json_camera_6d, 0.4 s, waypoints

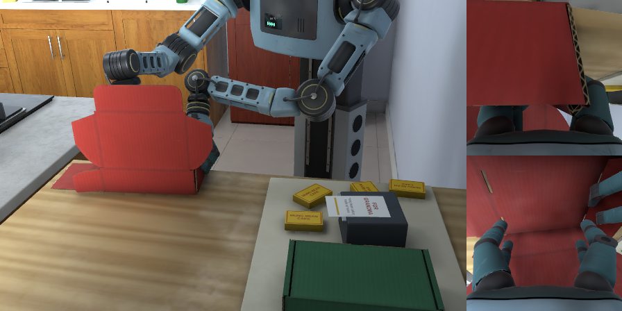R -225 -2 1244, 16 96 25, 98 -12 -18, 110, tips 19 -63 131, 19 63 131, -19 63 131, -19 -63 131. L -95 29 1261, -3 96 -27, 99 0 -12, 30, tips 18 25 130, 19 -21 130, -19 -8 130, -19 24 130. Base. Camera 616, -3 -90 -44
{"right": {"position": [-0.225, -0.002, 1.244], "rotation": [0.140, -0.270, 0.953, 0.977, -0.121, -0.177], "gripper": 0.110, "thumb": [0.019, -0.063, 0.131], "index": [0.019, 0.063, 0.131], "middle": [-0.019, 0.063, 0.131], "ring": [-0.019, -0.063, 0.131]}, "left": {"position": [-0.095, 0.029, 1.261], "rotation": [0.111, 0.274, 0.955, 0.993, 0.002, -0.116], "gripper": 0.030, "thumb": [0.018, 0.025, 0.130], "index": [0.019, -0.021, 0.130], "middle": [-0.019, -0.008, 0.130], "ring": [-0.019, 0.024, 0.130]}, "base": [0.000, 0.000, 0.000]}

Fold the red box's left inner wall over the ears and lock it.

{"right": {"position": [-0.171, -0.002, 1.230], "rotation": [0.162, -0.320, 0.934, 0.900, -0.340, -0.272], "gripper": 0.110, "thumb": [0.019, -0.063, 0.131], "index": [0.019, 0.063, 0.131], "middle": [-0.019, 0.063, 0.131], "ring": [-0.019, -0.063, 0.131]}, "left": {"position": [-0.094, 0.030, 1.261], "rotation": [0.110, 0.290, 0.951, 0.993, 0.003, -0.116], "gripper": 0.000, "thumb": [0.018, 0.003, 0.123], "index": [0.019, 0.010, 0.117], "middle": [-0.019, 0.026, 0.107], "ring": [-0.019, -0.013, 0.114]}, "base": [0.000, 0.000, 0.000]}
